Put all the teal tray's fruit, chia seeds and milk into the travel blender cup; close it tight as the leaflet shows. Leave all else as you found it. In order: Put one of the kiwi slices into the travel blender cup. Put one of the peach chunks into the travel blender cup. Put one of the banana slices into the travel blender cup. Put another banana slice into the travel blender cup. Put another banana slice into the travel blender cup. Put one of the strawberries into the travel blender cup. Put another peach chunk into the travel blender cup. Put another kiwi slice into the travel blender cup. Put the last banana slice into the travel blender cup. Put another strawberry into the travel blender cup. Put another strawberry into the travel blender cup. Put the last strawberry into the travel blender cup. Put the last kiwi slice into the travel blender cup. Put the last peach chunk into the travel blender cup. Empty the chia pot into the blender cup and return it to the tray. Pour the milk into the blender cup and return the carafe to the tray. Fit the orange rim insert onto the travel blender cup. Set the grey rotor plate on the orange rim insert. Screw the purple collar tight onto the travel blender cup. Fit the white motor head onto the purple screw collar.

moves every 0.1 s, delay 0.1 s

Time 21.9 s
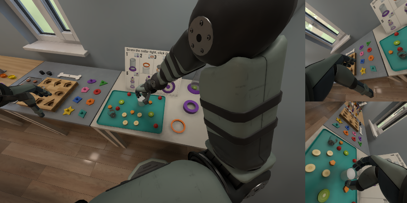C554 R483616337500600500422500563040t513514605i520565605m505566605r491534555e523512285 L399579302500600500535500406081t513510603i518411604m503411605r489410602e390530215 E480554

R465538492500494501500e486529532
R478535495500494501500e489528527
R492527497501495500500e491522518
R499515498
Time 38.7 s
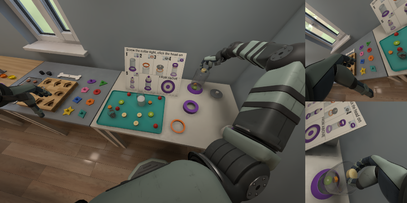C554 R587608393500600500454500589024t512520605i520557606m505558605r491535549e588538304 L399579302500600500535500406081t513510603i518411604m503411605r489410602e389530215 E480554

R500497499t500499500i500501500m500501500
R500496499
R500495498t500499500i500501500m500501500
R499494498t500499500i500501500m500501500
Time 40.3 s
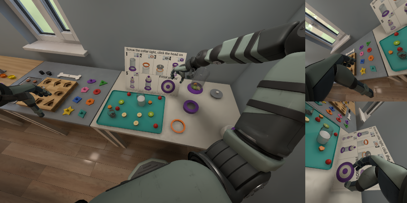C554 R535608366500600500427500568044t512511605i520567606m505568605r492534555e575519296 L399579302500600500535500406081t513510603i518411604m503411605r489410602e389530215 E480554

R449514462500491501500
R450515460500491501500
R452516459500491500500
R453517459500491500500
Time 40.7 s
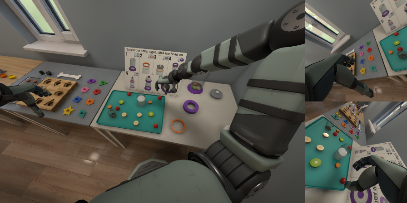C554 R512615349500600500418500557044t512511605i520567606m505568605r492534555e565516297 L399579302500600500535500406081t513510603i518411604m503411605r489410602e389530215 E480554

R453519457500492500500
R456519458500493500500
R456520457500492501500
R458522459500492501500
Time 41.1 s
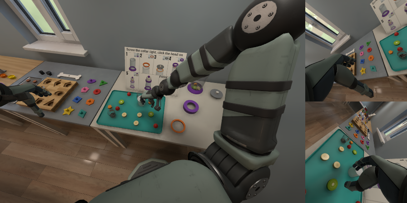C554 R491623330501600500411501546044t512511605i520567606m505568605r492534555e550516300 L399579302500600500535500406081t513510603i518411604m503411605r489410602e390530215 E480554

R461524462500491500500
R471523472500490500500
R484520484500491501500
R494512493500495501500
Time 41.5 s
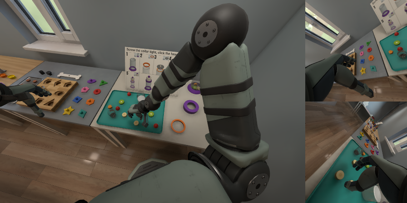C554 R476634316501600500406501533044t512511605i520567606m505568605r492534555e532522303 L399579302500600500535500406081t513510603i518411604m503411605r489410602e390530215 E480554

hold
hold
hold
R500514499
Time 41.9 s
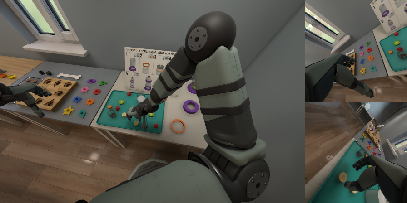C554 R475636315500600500405500531044t512511605i520567606m505568605r492534555e530525305 L399579302500600500535500406081t513510603i518411604m503411605r489410602e390530215 E480554

R500528499t500502500i500498500m500498500
R501530500t501504500
R502524500t501506499i500497499m500497499r500500498
R502513499t500501500i500499500m500499500r500500501
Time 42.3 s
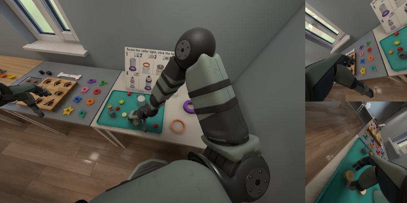C554 R475647315500600500405500531040t512513605i520566606m505566605r492534555e526533309 L399579302500600500535500406081t513510603i518411604m503411605r489410602e390530215 E480554

Rt500499500r500500501
Ri500501500r500500501
Rt500501500i500498500m500498500
Rt500505500i500494500m500495500
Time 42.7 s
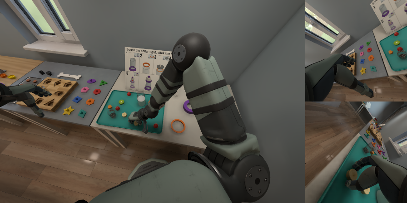C554 R475649315500600501405500531039t513514605i520565605m505565605r492534556e525536312 L399579302500600500535500406081t513510603i518411604m503411605r489410602e390530215 E480554

Rt500509500i500495500m500492500
Rt500505500i500494500m500495500
Rt500504500i500494500m500495500
Rt500501499i500498499m500498499
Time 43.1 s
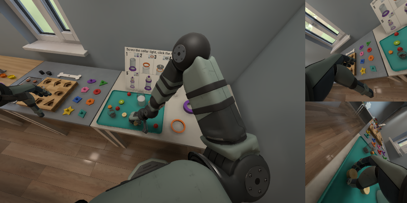C554 R475649315500600500405500531027t513519605i520559606m505559606r492534555e525536311 L399579302500600500535500406081t513510603i518411604m503411605r489410602e390530215 E480554

Rt500505499i499498499m500497499r500500498
Rt500505499i499500499m500499499
Rt500506499i500499500m500498499r500500497
hold
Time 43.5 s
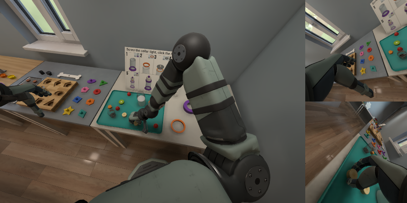C554 R475649315500600500405500531026t513520604i520558605m505559605r492534554e525536311 L399579302500600500535500406081t513510603i518411604m503411605r489410602e390530215 E480554

Rt500504499i500498500r500500498
hold
hold
hold
hold
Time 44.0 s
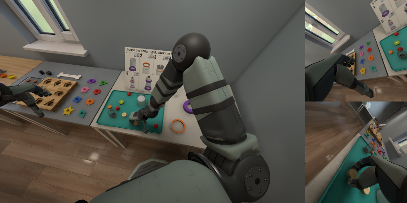C554 R475649315500600500405500531026t512520604i520558605m505558605r492534552e525536311 L399579302500600500535500406081t513510603i518411604m503411605r489410602e390530215 E480554

R500500499
hold
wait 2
R503489500499502500500
R505476502499504500500
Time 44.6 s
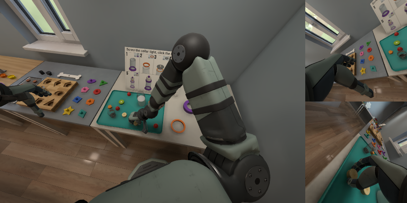C554 R475649315500600500405500531025t512520604i520558605m505558605r492534552e525536311 L399579302500600500535500406081t513510603i518411604m503411605r489410602e390530215 E480554

R512465507500507501500
R520458513500509500500
R530456520500509500500
R537459524500508500500
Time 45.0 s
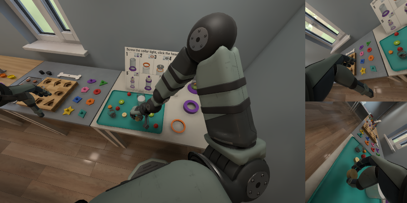C554 R480635318500600500408500540025t512520604i520558605m505558605r492534552e533523304 L399579302500600500535500406081t513510603i518411604m503411605r489410602e390530215 E480554

R542463528500508500500
R543467529500507500500
R544470530500507500500
R546472531500507500500
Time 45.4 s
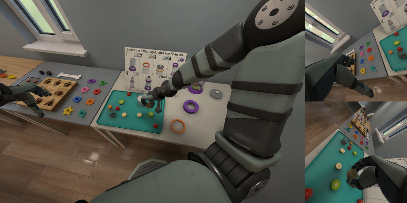C554 R497618330500600500414500551025t512520604i520558605m505558605r492534552e553513295 L399579302500600500535500406081t513510603i518411604m503411605r489410602e389530215 E480554

R547475532500507499500
R548477533500508499500e531501488
R548480533501508500500
R549482534501508500500
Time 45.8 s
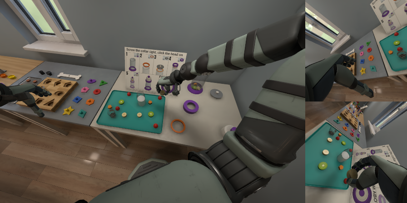C554 R517607345500600499420500561025t512520604i520558605m505558605r492534552e570512288 L399579302500600500535500406081t513510603i518411604m503411605r489410602e389530215 E480554

R549486534500509499500
R550489534500509500500
R551492534500509500500
R551496535500509500500
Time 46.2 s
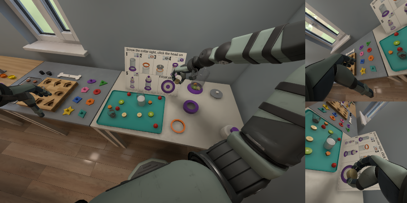C554 R539600360499600500429500570025t512520604i520558605m505558605r492534552e579515287 L399579302500600500535500406081t513510603i518411604m503411605r489410602e389530215 E480554

R550500535500508499500
R551502535501507499500t501505500i500498500r500501499
R551504535501507500500t501505499i500497499
R550506534500506500500
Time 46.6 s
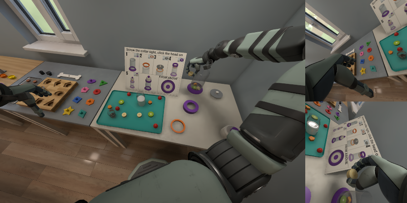C554 R562600376500600499438500579025t513520604i520558605m505558605r492534551e583522293 L399579302500600500535500406081t513510603i518411604m503411605r489410602e389530215 E480554

R547509531500507500500t501505499m500497499r500501499
R542511528501508500500
R529512519501508499500
R517511511501507499500
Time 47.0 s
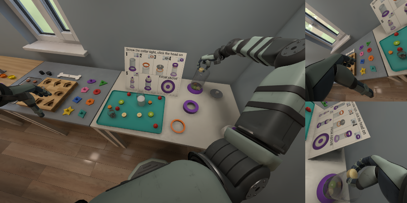C554 R582604390499600499447500585025t513520604i520557605m505558605r491535550e587535302 L399579302500600500535500406081t513510603i518411604m503411605r489410602e389530215 E480554

R507506504501505500500t500505499m500497500
Rt500504499i499498500m500498500
Rr500499500
hold
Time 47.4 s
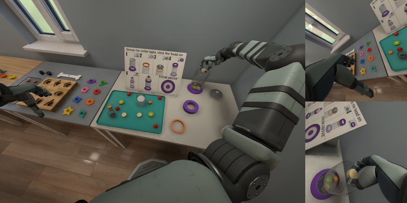C554 R587608393500600500453500588025t513520604i520557605m505558605r491535550e588539305 L399579302500600500535500406081t513510603i518411604m503411605r489410602e389530215 E480554

Ri500498500r500499501
hold
R498498499
R498498498
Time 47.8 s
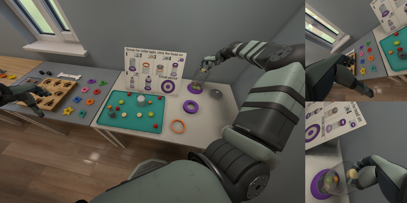C554 R587608393500600500453500588025t513520604i520558605m505558605r492534551e588539305 L399579302500600500535500406081t513510603i518411604m503411605r489410602e389530215 E480554

hold
hold
hold
R499497499t500502500i500499500m500499500
R499496499t501500500i500499500m500499500
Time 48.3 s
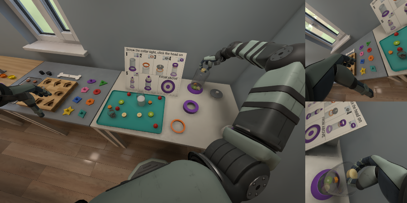C554 R587608393500600500453500588025t513520604i520558605m505558605r492534551e588538305 L399579302500600500535500406081t513510603i518411604m503411605r489410602e389530215 E480554

R500496499t500499500i500501500m500501500
R500496498
R500495498t500499500i500502500m500502500
R498493497500499500500t500499500i500502500m500502500
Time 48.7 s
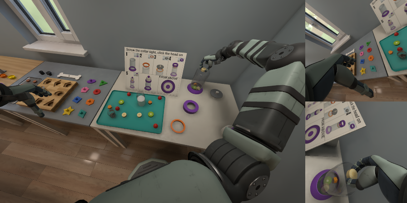C554 R587607393500600500453500588028t513519604i520559606m505559605r492534551e588538304 L399579302500600500535500406081t513510603i518411604m503411605r489410602e389530215 E480554

R489490490500497500500t500495500i500505500m500505500
R478489481500494500500t500493500i500508500m500507500r500500502
R466492470500494500500r500499503
R457497462500495500500r500499504e496473477
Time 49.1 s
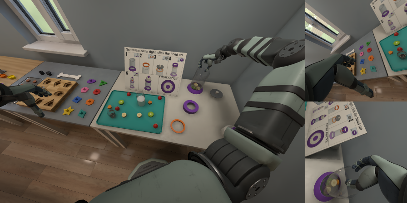C554 R582603389500600500449500586036t513515604i520563606m505564606r492534551e587533301 L399579301500600500535500406081t513510603i518411604m503411605r489410602e389530214 E480554

R452501459500495500500t499499500r500500503e495475477
R452504459500495500500e492478481
R452506459500496500500e490481485
R450507460500495500500e488485488
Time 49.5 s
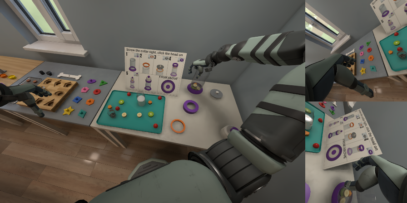C554 R562604373500600500443500582043t513512604i520567606m505567606r492534555e585521291 L399579302500600500535500406081t513510603i518411604m503411605r489410602e389530215 E480554

R449508461499494500500e486488493
R449509463499494500500
R448509466500494500500
R446510467500494501500
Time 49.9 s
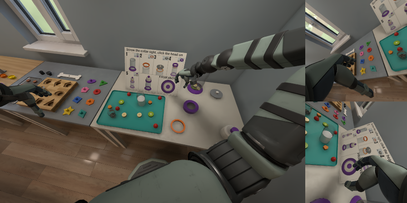C554 R540607356500600500436500577043t512512604i520567606m505567606r492534555e579515287 L399579302500600500535500406081t513510603i518411604m503411605r489410602e389530215 E480554

R445511470499494501500
R445511473499494500500
R444512476500495500500
R443514478500495501500
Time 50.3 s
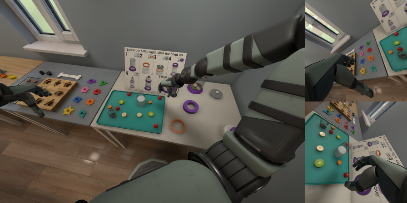C554 R515612343500600500429501571043t512512604i520567606m505567606r492534555e565512290 L399579302500600500535500406081t513510603i518411604m503411605r489410602e389530215 E480554

R445518479500494501500
R446522480500494500500
R454529483500494500500
R462535485500494501500
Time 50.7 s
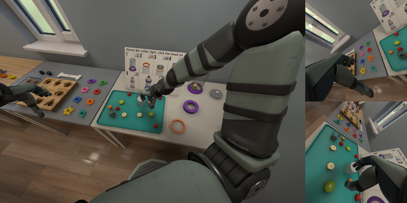C554 R490620334501600500424501565043t512512604i520567606m505567606r492534555e544514297 L399579302500600500535500406081t513510603i518411604m503411605r489410602e390530215 E480554

R478533491500495501500
R492526497501496501500
R499515499
R501504499500499500500
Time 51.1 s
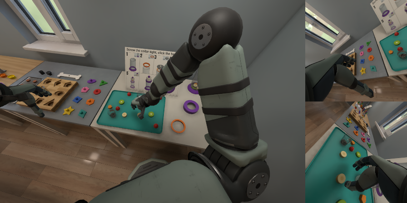C554 R479635329500600500419500558043t512512604i520567606m505567606r492534555e531524304 L399579302500600500535500406081t513510603i518411604m503411605r489410602e390530215 E480554

hold
hold
hold
hold
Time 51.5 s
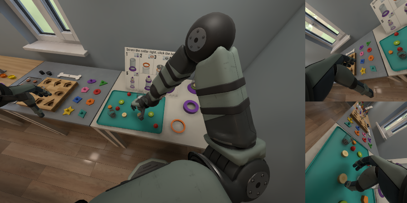C554 R478636329500600500418500558043t512512604i520567606m505567606r492534555e530525305 L399579302500600500535500406081t513510603i518411604m503411605r489410602e390530215 E480554

R503499501
R504499501
hold
hold
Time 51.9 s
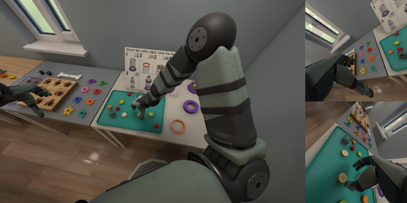C554 R479636330500600500418500558043t512512604i520567606m505567606r492534555e531525305 L399579302500600500535500406081t513510603i518411604m503411605r489410602e390530215 E480554

R501515500
R502529500t500501500i500498500m500498500
R502531500t500504500
R501524500t500501500
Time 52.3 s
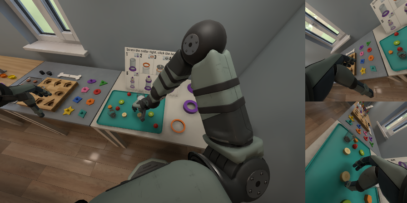C554 R479642330500600500418501558043t512512604i520567606m505567606r492534555e529530309 L399579302500600500535500406081t513510603i518411604m503411605r489410602e390530215 E480554

R502513499
hold
R501499499
Rt500501500i500497500m500498500
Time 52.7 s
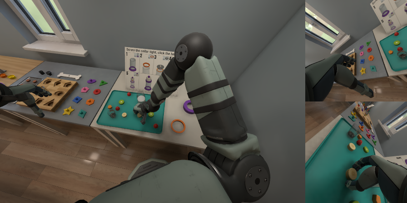C554 R479649330500600500418500558040t512513604i520566606m505565606r492534555e527536312 L399579301500600500535500406081t513510603i518411604m503411605r489410602e390530215 E480554

Rt500505500i500494500m500494500
Rt500508500
Rt500510500i500494500m500494500
Rt500504500i500494500m500494500
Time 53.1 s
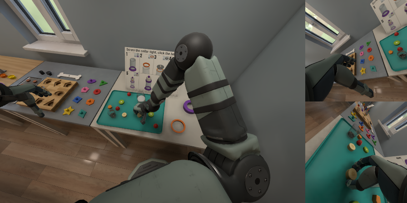C554 R479649330500600500418500558032t512517604i520561606m505561606r492534555e527536312 L399579302500600500535500406081t513510603i518411604m503411605r489410602e390530215 E480554

Rt500499500i500498500m500499500
Rt501503499i499497499m500498499r500500499
Rt501506499r500500497
Rt501508499i499496499m500497499
